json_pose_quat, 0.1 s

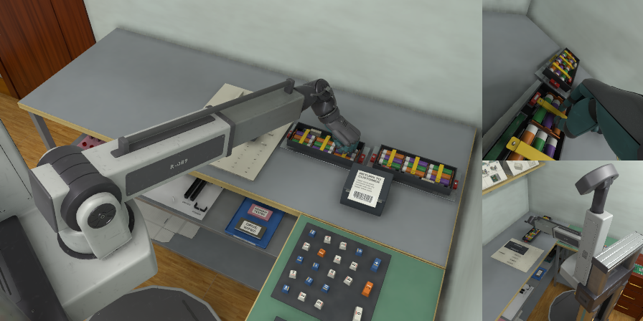R 807 -42 42, -1 -2 -100, 41 -91 2, 0, tips 15 37 122, 16 65 123, 7 34 78, -8 29 72, -18 31 64. Base. Camera -8 -618 1030, 40 55 -73, 80 -60 -2
{"arm": {"position": [0.807, -0.042, 0.042], "rotation": [0.010, 0.978, 0.208, -0.007], "gripper": 0.000, "thumb": [0.015, 0.037, 0.122], "index": [0.016, 0.065, 0.123], "middle": [0.007, 0.034, 0.078], "ring": [-0.008, 0.029, 0.072], "little": [-0.018, 0.031, 0.064]}, "base": [0.000, 0.000, 0.000]}

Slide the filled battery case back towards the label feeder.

{"arm": {"gripper": 0.004, "thumb": [0.015, 0.031, 0.122], "index": [0.016, 0.069, 0.123], "middle": [0.007, 0.035, 0.081], "ring": [-0.008, 0.030, 0.074], "little": [-0.018, 0.031, 0.066]}}
